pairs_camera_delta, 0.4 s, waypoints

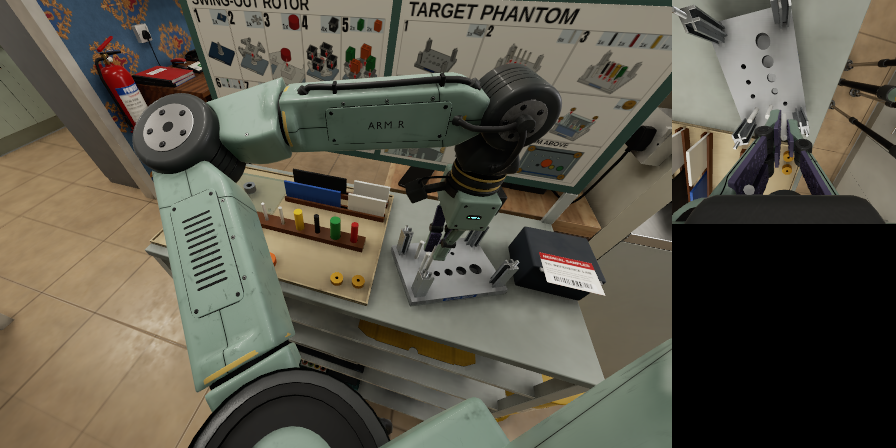R 183 43 454, -1 68 73, -8 73 -68, 7. Base. Head -23 47. Camera 1348, 0 -68 -73

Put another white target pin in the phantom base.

position x=+9 y=+23 z=+20 rotation rx=-0.1 ry=+0.3 rz=-0.3 grip=-7 | base forward=+0 left=+0 turn_left=+0.0
